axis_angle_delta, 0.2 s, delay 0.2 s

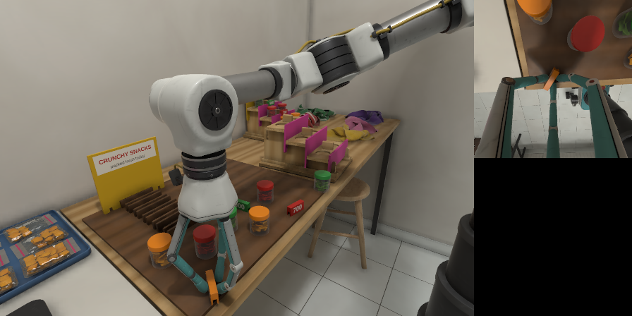R 356 334 29, 1 2 -100, -56 -83 -2, 14, tips 0 -17 199, 12 7 200, -7 5 200. Base. Camera 112 537 370, 62 -70 -36, -76 -65 -6

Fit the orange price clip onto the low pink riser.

position: 0.0 0.0 0.0; gripper: 0.6; thumb: 0.0 2.0 -0.6; index: -2.0 -1.2 -0.8; middle: 2.0 -1.5 -1.0
base: 0.0 0.0 0.0
